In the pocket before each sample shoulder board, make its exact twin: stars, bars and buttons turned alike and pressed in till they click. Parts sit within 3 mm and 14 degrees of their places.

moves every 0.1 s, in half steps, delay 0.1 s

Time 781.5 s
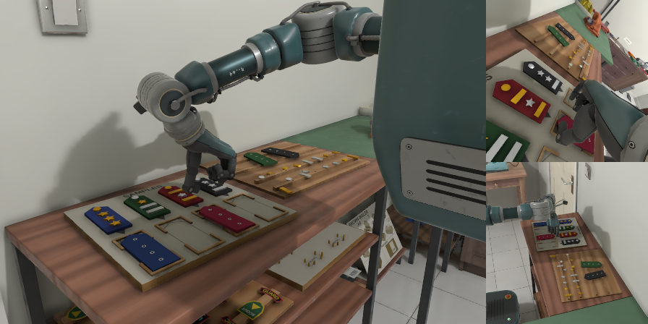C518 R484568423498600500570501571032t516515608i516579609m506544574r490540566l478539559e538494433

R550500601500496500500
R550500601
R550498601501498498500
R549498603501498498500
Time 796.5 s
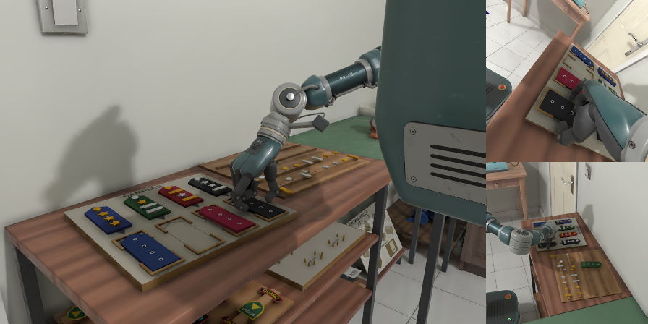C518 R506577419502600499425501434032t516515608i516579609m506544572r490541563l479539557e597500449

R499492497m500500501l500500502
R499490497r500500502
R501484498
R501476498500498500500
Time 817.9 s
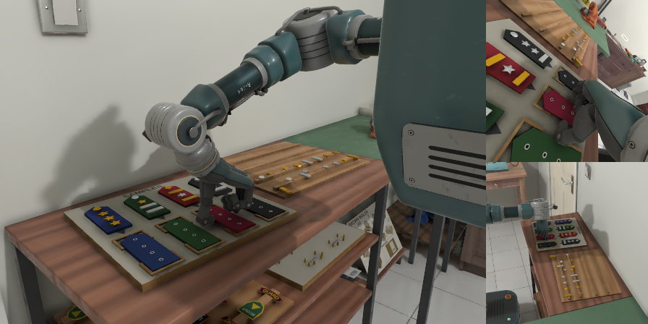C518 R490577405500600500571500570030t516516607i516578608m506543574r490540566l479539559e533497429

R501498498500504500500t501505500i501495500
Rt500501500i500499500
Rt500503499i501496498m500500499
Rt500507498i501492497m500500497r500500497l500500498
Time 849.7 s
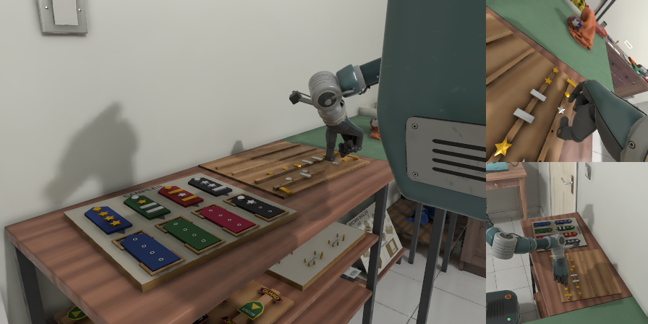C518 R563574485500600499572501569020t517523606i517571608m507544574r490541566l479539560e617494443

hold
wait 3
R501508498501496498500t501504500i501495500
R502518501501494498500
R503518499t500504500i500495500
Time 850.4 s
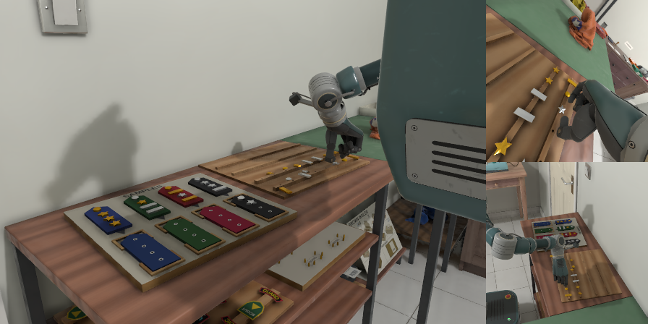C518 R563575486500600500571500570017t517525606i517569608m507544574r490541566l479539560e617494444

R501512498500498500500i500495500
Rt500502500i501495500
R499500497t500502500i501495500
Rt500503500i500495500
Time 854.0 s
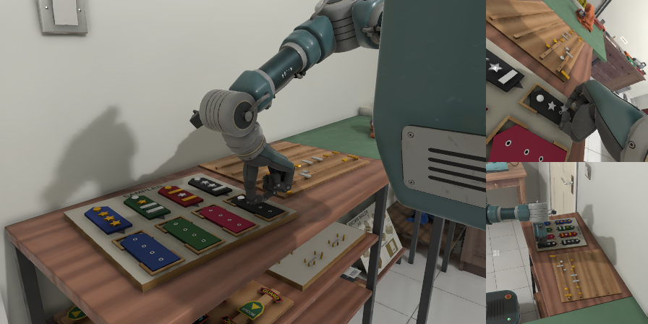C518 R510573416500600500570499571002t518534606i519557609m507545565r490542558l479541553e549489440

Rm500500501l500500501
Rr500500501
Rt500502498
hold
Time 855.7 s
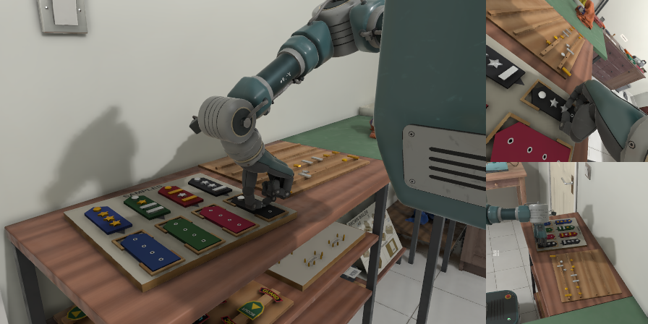C518 R509576415500600500572500570003t518533606i519557609m507545566r490542559l478541554e548491439

Rt500497500i500503500
Rt500497500i500503500
Rt500492500i499510499m500499504r500500502l500500502
Rt499492501i498510499m500499505r499500503l500500503
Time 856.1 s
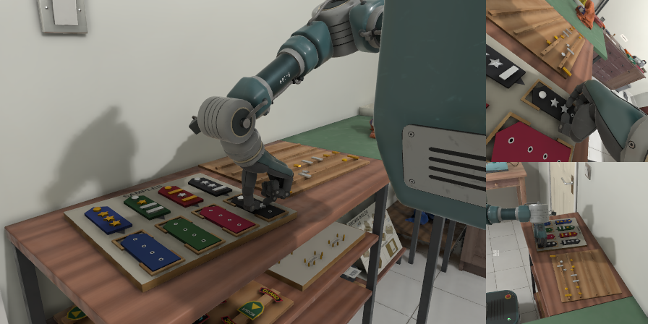C518 R509576415500600500572500570010t517529606i518562608m507544567r490542559l478541554e548491439

Rt500496500i499508499m499500506r500498506
Rt500499500m499500505r500498504
Rr500498503l500500502
Rr500500502
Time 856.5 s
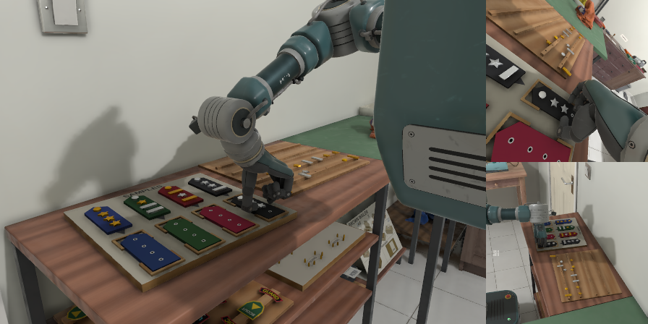C518 R509576415500600500572500570018t517524607i517570608m506544573r490540564l478541557e548491439

R501494498
R501486498l500499501
R489484491494500506500l501498502
R470490479483500516500
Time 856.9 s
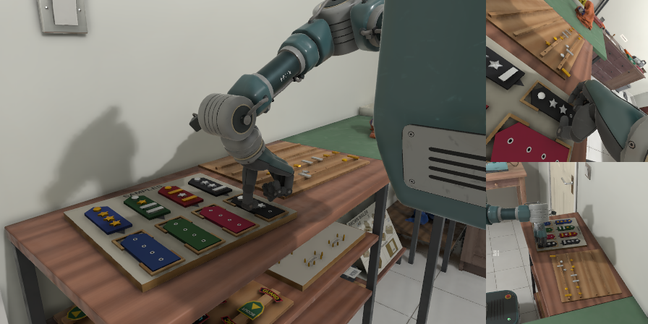C518 R509574415500600500571500570018t517524607i517570608m506544574r490540566l478540558e548490439

R468500480481500519500
R481510488
R496516495
R500516496
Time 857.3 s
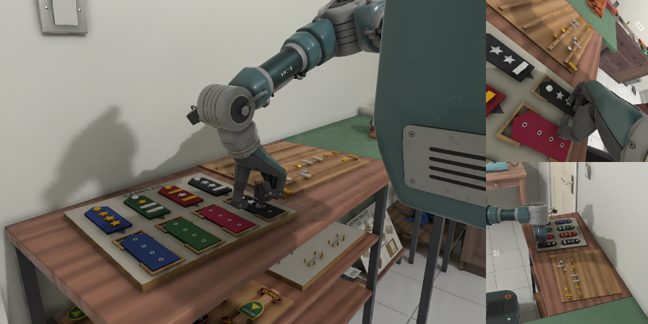C518 R504575412490599491571513569018t517524607i517570607m506544574r490540566l479539560e551491441

R500514496
Ri499501503
R499512494
Ri499502505
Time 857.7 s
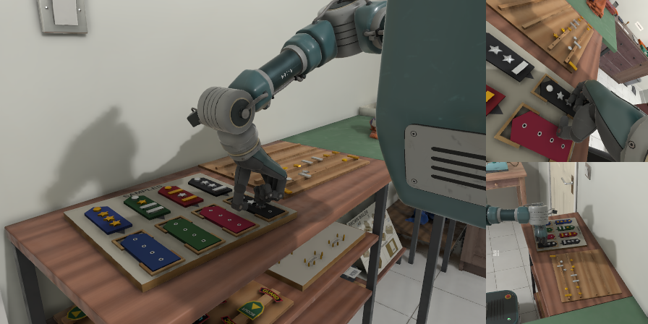C518 R504576412490599491571513569017t517524607i517569605m506544574r490540566l479539560e550492440

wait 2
Ri499502505
R499514494
R499518494i499503505
R499520494
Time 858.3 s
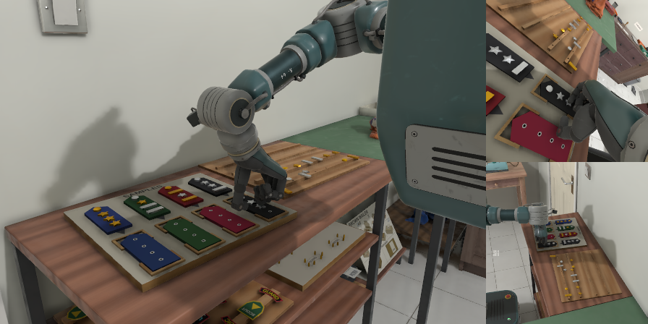C518 R504575412491599492571512569017t517524607i517568606m506544574r490540566l479539560e550492440

hold
hold
R497506493t499495500i498511505
R497492493t498490502i497519507
R499490494i496520506
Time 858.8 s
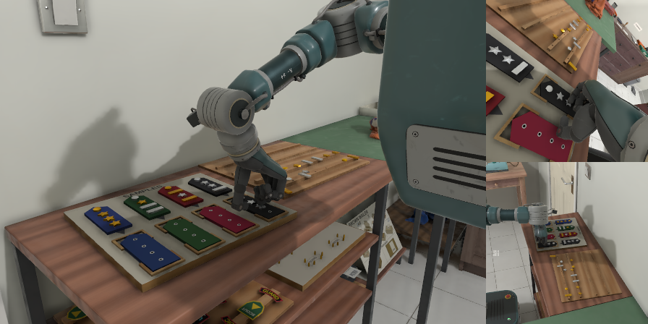C518 R504575412491599492571512569019t517523607i517569607m506544574r490540566l479539560e550491440

R504490498i497518504
R507490500i498514502
R506486501499498502500i499508500
R507482507500492500500i501494497
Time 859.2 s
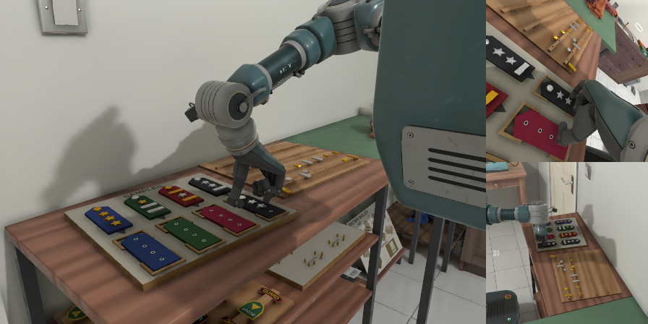C518 R504573412491599491571513569038t515514609i514590613m506544574r490540566l479539560e551490441

R512480515501484498500i502490497
R518484525501474498500i502490497
R523490535503468499500i501495499
R529496541503464499500
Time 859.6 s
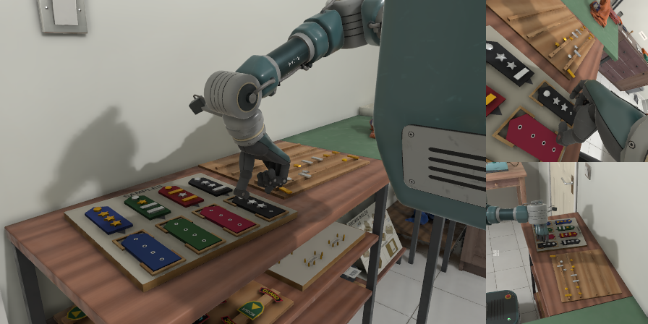C518 R506569416492599490563513577034t515514609i515582610m506544574r490540566l479539560e556487442

R529498544504462498500
R529498544504460498500e557480514
R529500544504460498500e563480513
R531500545504460500500e566486510
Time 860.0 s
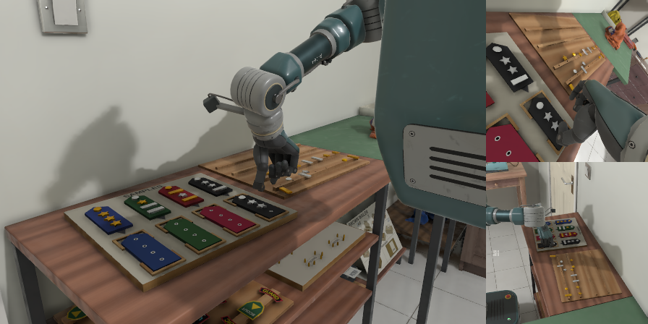C518 R513569426496599490536510593033t515514609i516580610m506544574r490540566l479539560e570482446

R531500545504460500500
R529498544504460500500e577500508
R529500544504460500500e590518506
R529498544504460500500e601528504
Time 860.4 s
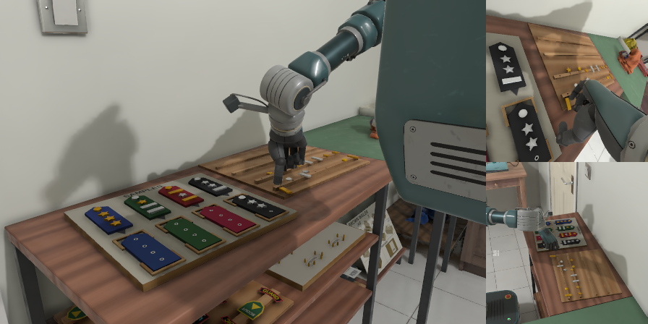C518 R520569436499600492508508599033t515514609i516580610m506544574r490540566l479539560e586482448

R531498545504460500500e603532497
R529498544504460500500e600528491
R529500544504460500500e597528484
R529504544504460500500e595530479
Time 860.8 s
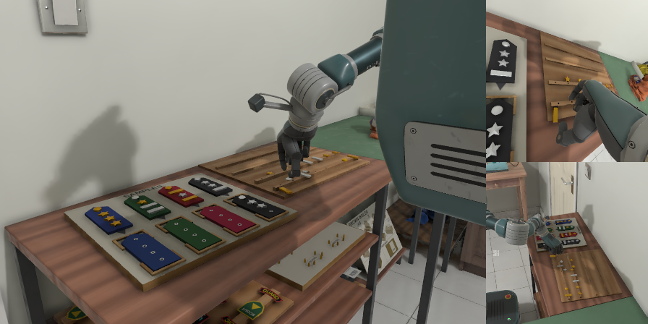C518 R525569445500600495483505598033t515514609i516580610m506544574r490540566l479539560e602487447

R531504545503460502500
R531508545505458503500e590528468
R529510544505460503500e578526468
R529514541503464502500
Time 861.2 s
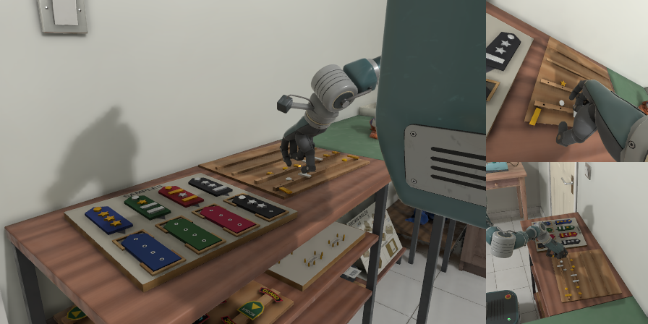C518 R531570455501600498455503589033t515514609i516580610m506544574r490540566l479539560e620492442

R523514535503468502500
R518512525503476502500
R512510515502484501500
R506506506
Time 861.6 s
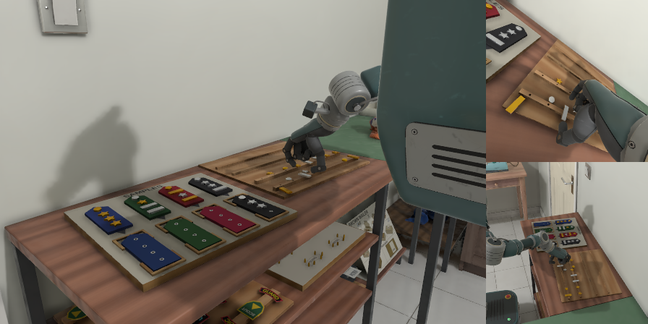C518 R537573463500600500436500577033t515514609i516580610m506544574r490540566l479539560e630495437

Re507510497
R499500497500500500500
hold
hold
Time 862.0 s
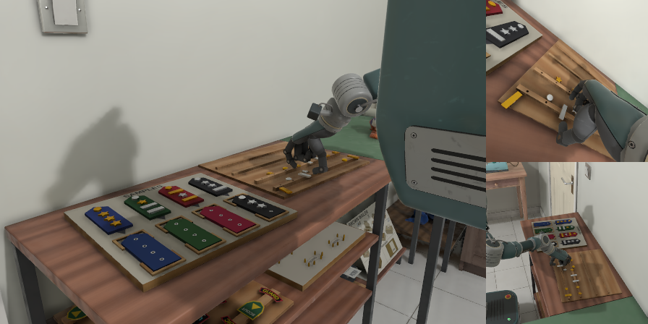C518 R537574464500600500433500575033t515514609i516580610m506544574r490540566l479539560e631497437

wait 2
R500508496500498500500t501505498i501495498
R502518497500496500500
R502518497
R499512497t500503499i500496499
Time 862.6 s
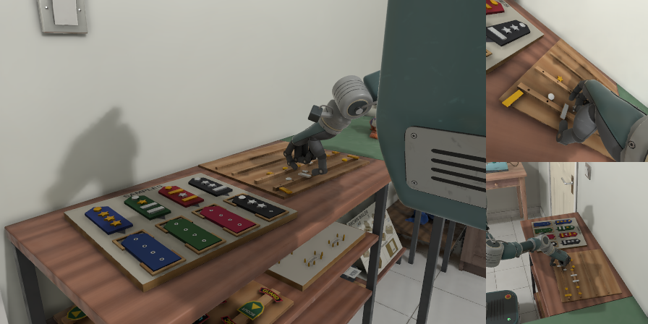C518 R538576464500600500432500574028t516517607i516576608m506544574r490540566l479539560e631497437

Rt500504500i500495500
Rt501504500i501495500
Rt501503500i501495500
Ri501495500
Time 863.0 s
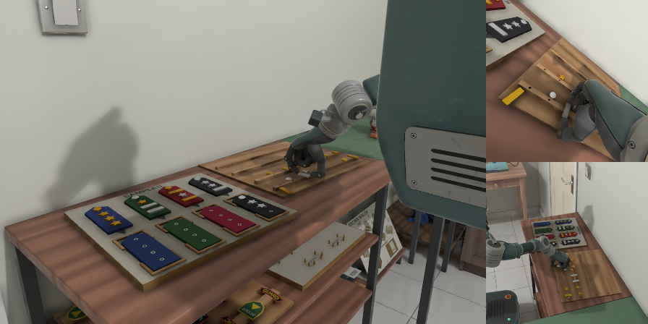C518 R537577464500600500432500573021t516522607i517571608m506544574r490540566l479539560e631497437

Rt500501500i500495500
Rt500503500i499500500
Rt500500499i500499499
Rt500503498i501497498m500500499r500500499l500500499
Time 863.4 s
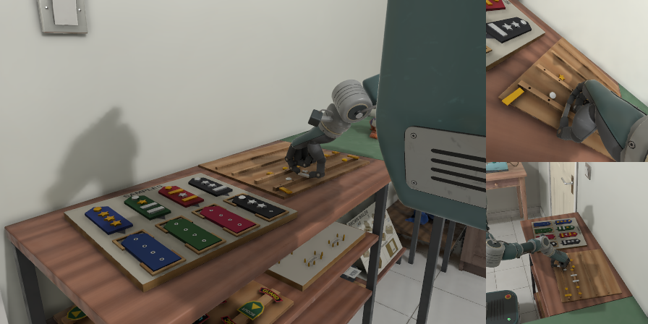C518 R537577464500600500432500573018t517523607i517568608m506544574r490540566l479539560e631497437

Rt500504498i501493497m500500497r500500497l501500497
Rt500505499
Rm500500497r500500497l501501497
R499496497t500505498m500500497r500500497l501500497
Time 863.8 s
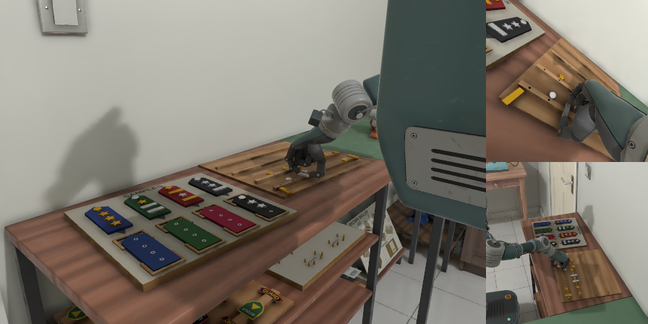C518 R537577464500600500432500573017t517524607i517568607m506544571r490540563l479539557e631497437

R499490497m500500497
R500484496m501500497r500500497l500500498
R500478493500502500500
R496476488500508500500m500500497r500501497l500500498
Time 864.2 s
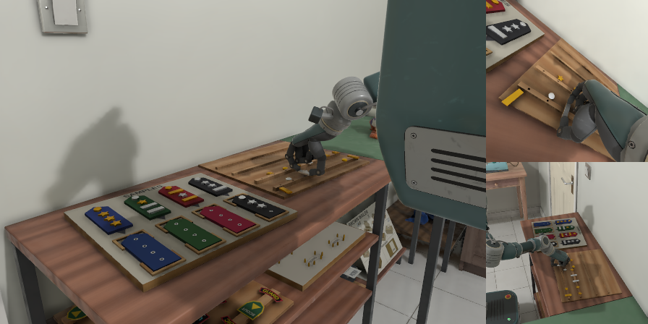C518 R538575464500600500432500573017t517524607i517568608m506544567r490540560l479539554e631497437

R491476480500514500500
R486480470500522500500i501493498m500500497r500501498l500501498
R482486461501530498500
R480492457501536498500m500501498r499501499
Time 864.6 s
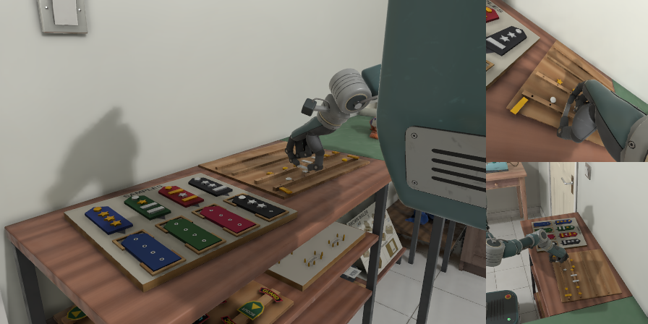C518 R535571459500600500444500583017t517524607i517568608m507544564r491541557l479540552e628496439

R478498456500538500500
R479500454500538500500r499501499l500501499
R480498452500538500500
R480498452501538498500
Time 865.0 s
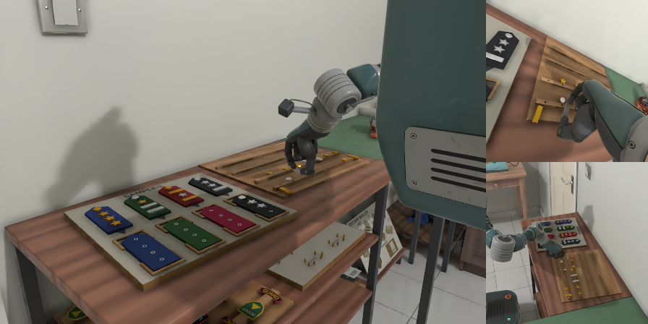C518 R531570451500600500466500594018t517524607i517568608m506545563r490542557l478541551e619496443

R480498452501538498500
R477500453500536500500
R479500454500538500500
R479500454500538500500
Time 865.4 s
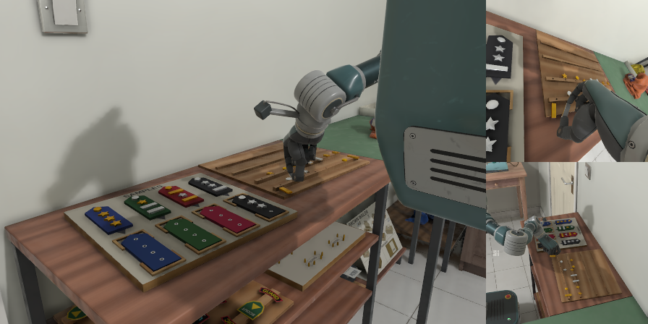C518 R526570441500600500496500600018t517524607i517568608m506545563r490542556l478541551e599498448

R479498454500538500500
R480500452500538500500
R478498451501538498500e416500500
R477500453499538497500e415486497
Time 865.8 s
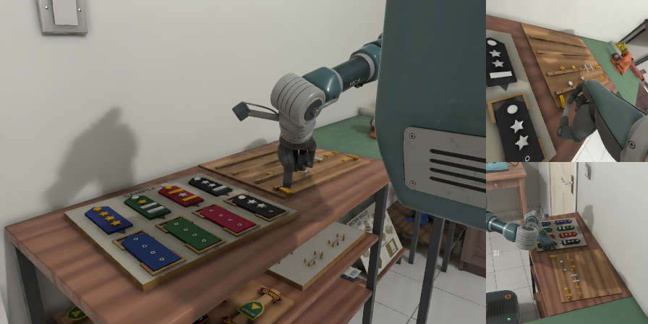C518 R523570432499600500520500598018t517524607i517568608m506545563r490542556l478541551e587500449

R479498454500538500500e419484490
R481502455500538500500e427490488
R479502454500538500500e428490487
R479506454498538499500
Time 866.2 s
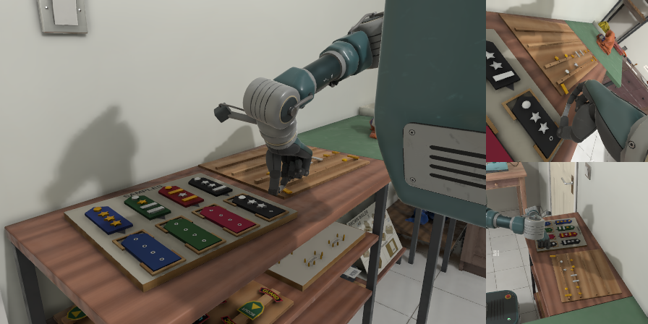C518 R518571423500600500545500589018t517524607i517568608m506545563r490542556l478541551e569498447

R479506454500538500500
R481508458500534500500
R485508463500528500500
R489508472500522500500
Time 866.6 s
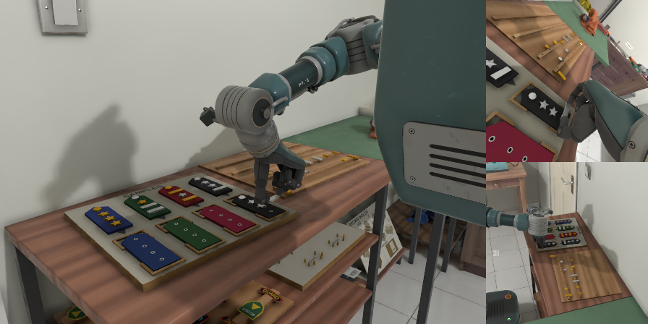C518 R514572415500600500567500574018t517524607i517568608m506545563r490542556l478541551e557501444

R493506481500516500500
R495504490
R499502494
hold
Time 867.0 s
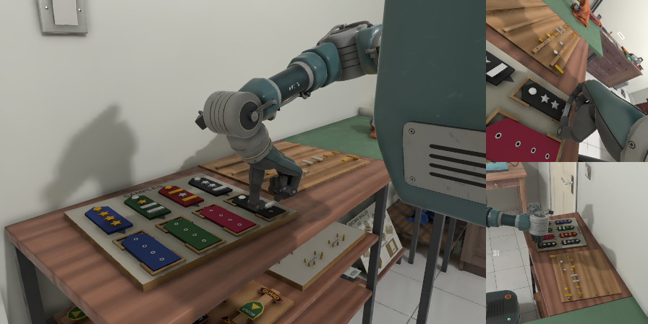C518 R513573411500600500573500568018t517524607i517568608m506545563r490542556l478541551e553503442

hold
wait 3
R503504499
R503508502e498492499
R502510501e496482500
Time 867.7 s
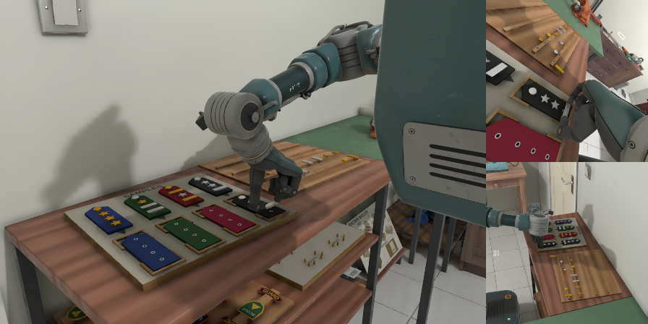C518 R513574412500600500573500568018t517524607i517568608m506545563r490542556l478541551e553504442

R500508500e494482499
R499506497
hold
hold
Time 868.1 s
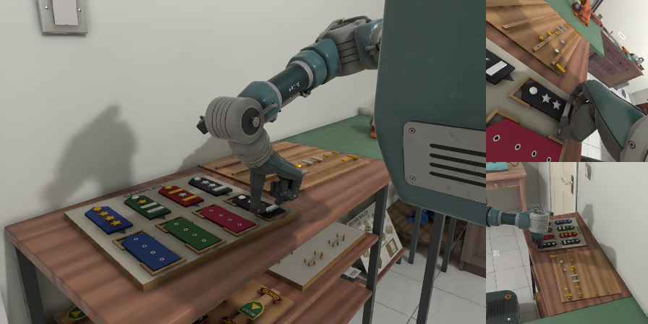C518 R513576412500600500573500568018t517524607i517568608m506545563r490542556l478541551e552501442

hold
Rt499504498i501494498r500501500
Rt500501499i501498499e497494498
R501500498t500499500i500501500r500499500e493486500
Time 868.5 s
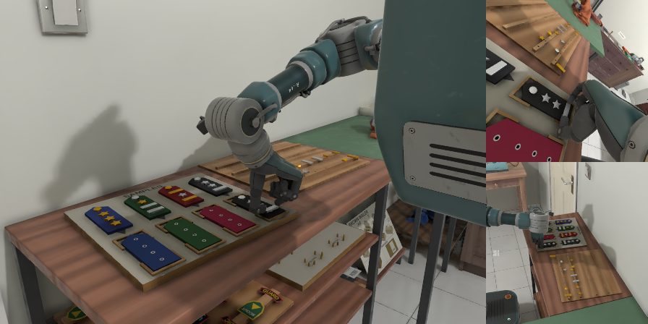C518 R513576412500600500573500568018t517524607i517568608m506545563r490542556l478541551e552501442

Rt500498500r500499500
Rt500497500i499502500
R499498497t499496500i499505500m500500501r500500501l500500501
Rt500498500m500499505r500500503l500499503
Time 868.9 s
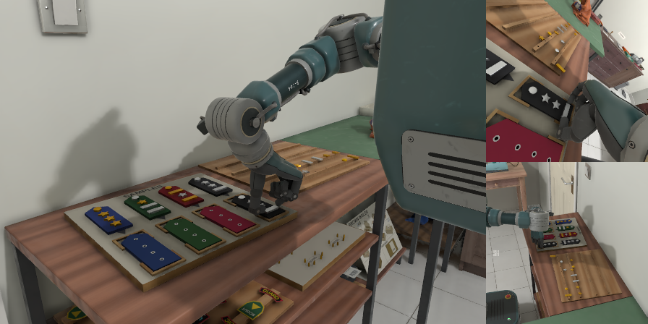C518 R513576412500600500573500568021t517522607i517569608m506545563r490542556l478541551e552499441

Rm500500506r500499504
Rm500500506r500499507l501498505
R499498497m500500506l500500503e498494499
R499496497m500499505r500500504l500500503e496482500
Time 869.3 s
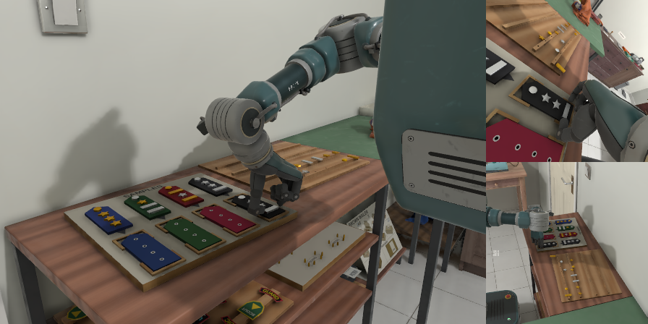C518 R513576412500600500573500568024t517520607i516573608m506544570r490540563l478539556e552499441

R499490497r500500502l500500502e495476497
R499486494499500502500r500500502e498474499
R484486481489500510500m500500501l501500501e502470501
R472494466481500519500l501500501e508484502
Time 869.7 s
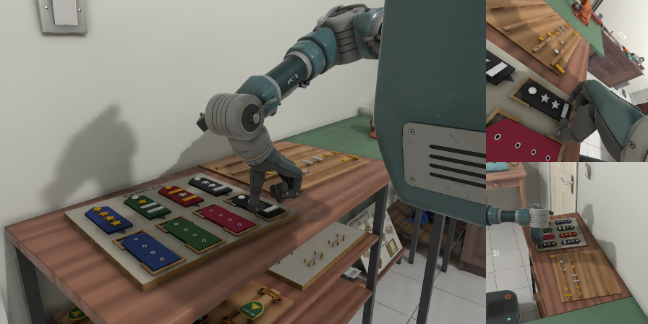C518 R513574411499600499573502568024t517520607i516573608m506543574r490541566l478540558e551495441

R475506473485500517500
R491518488
R498518496l500500501
R499522497
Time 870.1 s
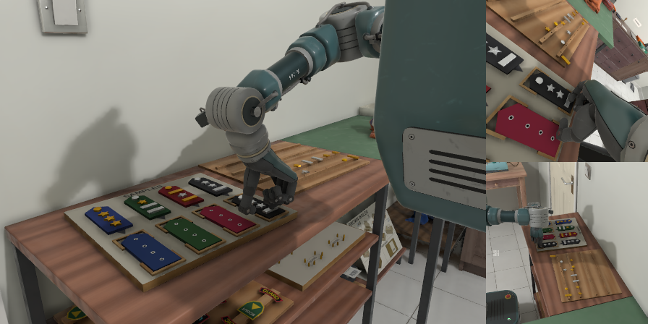C518 R508575407490599491573513567023t517520607i517572606m506544574r490541566l479539559e551494441

hold
R498518496
R498518496i499502504
Ri499502505
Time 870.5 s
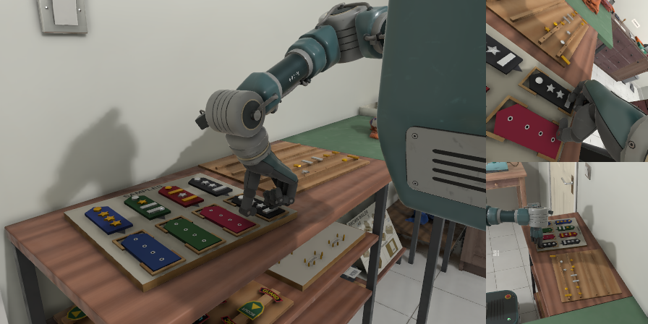C518 R509576407491599492573512568023t517520607i517572604m506544574r490541566l479540559e551494441

Ri499503505
R498520496i499503506
R498524496i499504506
Ri499504507
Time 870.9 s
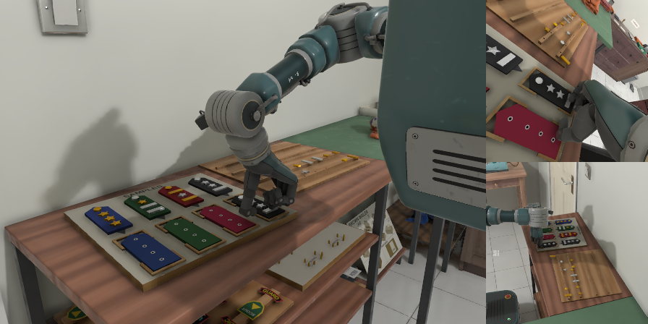C518 R509576407491599493573512568023t517520607i517572605m506544574r490541566l479540560e550494441

hold
R498524496i499505507
hold
R498522496t500503500i499501505
R498506496t500502499i500500502
R498490496t500505499i500498501m500500498r500500498l500500498
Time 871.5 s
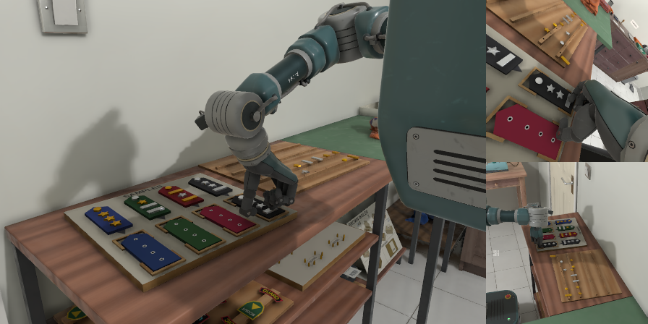C518 R509576407491599493573511568021t517521607i517572606m506544574r490541566l479540560e550494441

R498486496t500506498i501495499m500500497r500500497
R500486496t500506499i501494498m500500497r500500497l501500497
R504484498t501505499i501495499m500500497r500500497
R505482503t500497501i499502501m500500503r500500502l500499502
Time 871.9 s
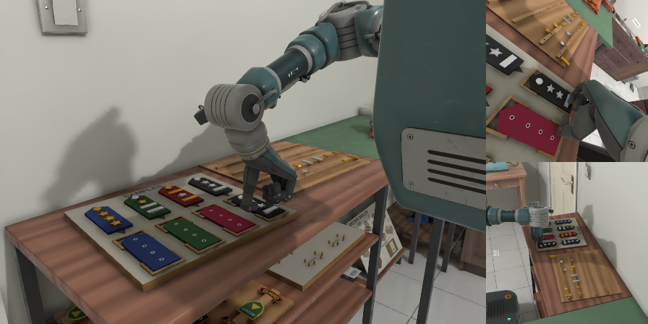C518 R508573407490599491573514568012t517528605i518566606m506544571r490540563l479540557e552493441

R508482517501504498500r500500502l500500502
R517484534502508497500l500500502
R526488556506510494500i500501501r500500501l500500501
R533494572507512493500r500500501
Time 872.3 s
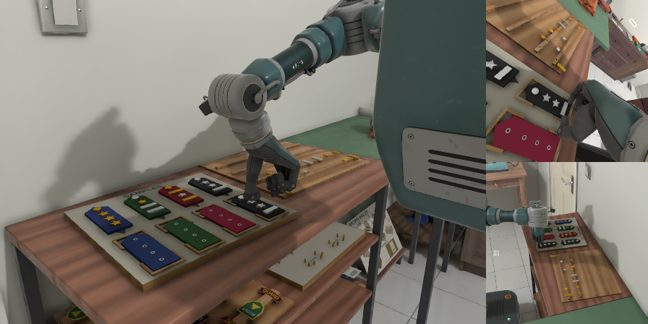C518 R511570413491599492575512565017t517524606i517569607m506544574r490540565l479539559e555491443

R537504584507514493500
R540512588507516493500
R539514582507514493500
R534514570505512491500
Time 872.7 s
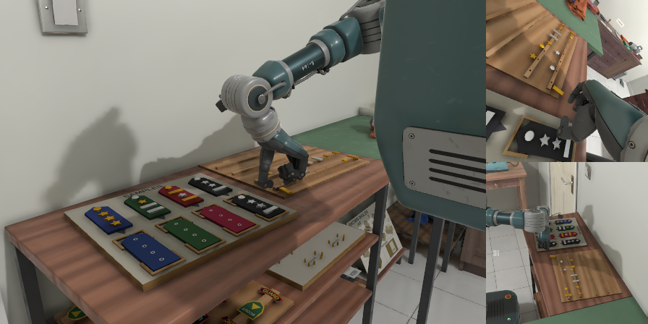C518 R519571431496600497582505557018t517524606i517569608m506544574r490540566l478539559e566490446

R524514552504510493500
R515512533503508495500
R508506514
R502502504
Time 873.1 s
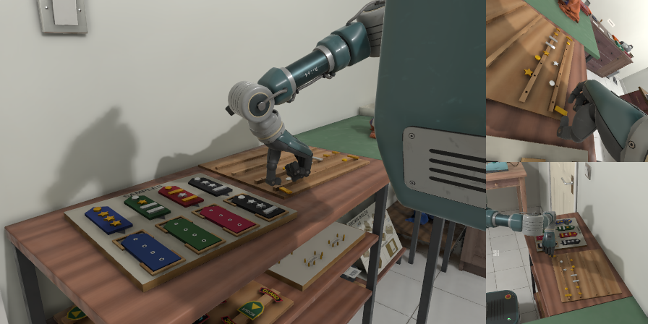C518 R524574441500600499586500552018t517524606i517569608m506544574r490540566l478539559e572491447

hold
hold
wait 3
R500502496502496501500
R499506494502494501500
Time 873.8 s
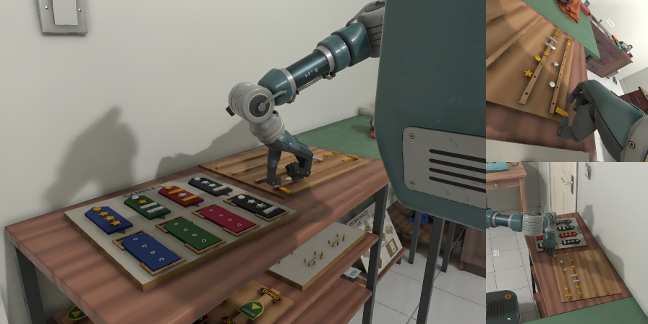C518 R524574442500600500585500552018t517524606i517569608m506544574r490540566l478539559e572491448

R500512496e494500499
R500514496500498500500
hold
hold
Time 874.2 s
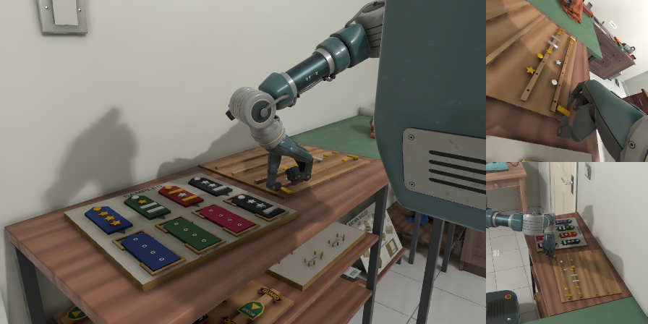C518 R524576441500600500584500555018t517524606i517569608m506544574r490540566l478539559e571492447

hold
R499506497t500505500i500495500
R499512497
R499512497i501495500
R501506498i501495500
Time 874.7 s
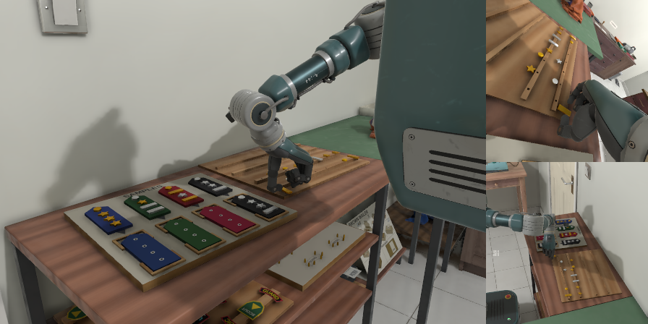C518 R524578441500600500584500554013t517527606i517566608m506544574r490540566l478539559e571492447

Rt501501500i501495500
Rt500502500i500495500
Rt500503500i500495500
Rt500504500i500495500
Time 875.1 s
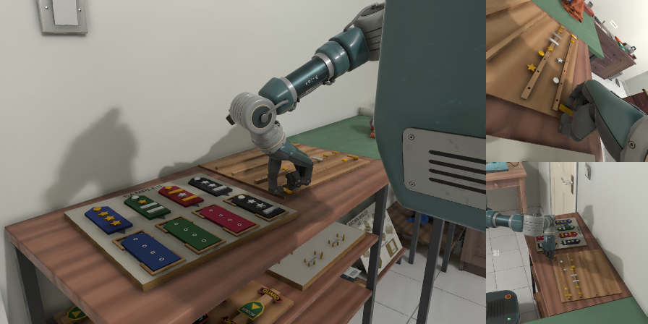C518 R524579441500600500584500554007t517530606i518560608m506544574r490540566l478539559e571493447

Rt500504500i501495500
Rt500504500i501495500
Rt500501500i500499499
R499500497t500501499i500497498m500500499
